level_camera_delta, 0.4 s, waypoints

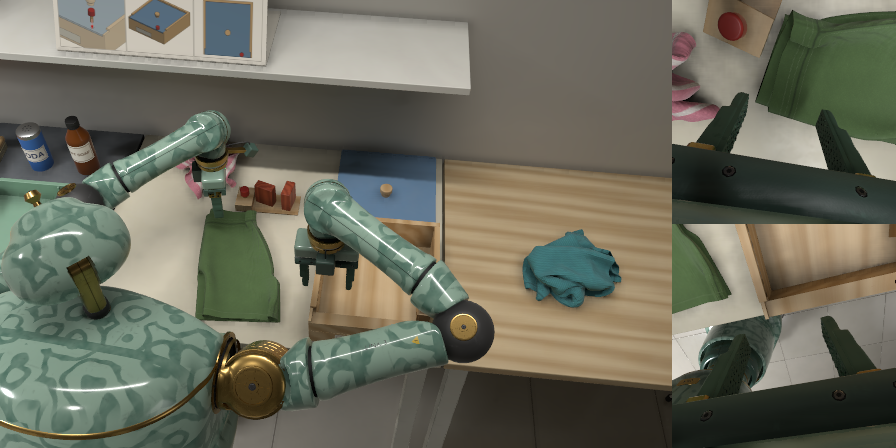R 0 1023 723, 0 100 1, 100 0 -10, 70. L -248 1133 1019, -1 100 0, 12 0 -99, 67. Base. Camera 1213, 1 77 64, 100 -2 0

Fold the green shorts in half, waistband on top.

R516498497500501500500 L502562504501518500500
